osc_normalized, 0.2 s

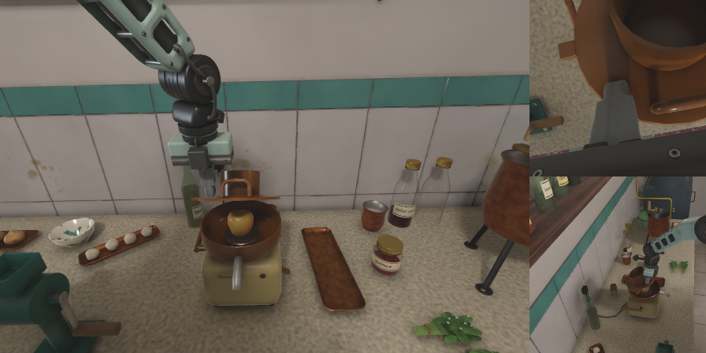R 543 -490 304, 13 -5 -99, -34 -94 0, 0. Camera 75 -449 541, 86 -30 -42, -34 -94 -2

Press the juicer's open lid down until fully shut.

[-0.072, 0.025, -0.193, 0.033, 0.080, 0.000, 1.00]
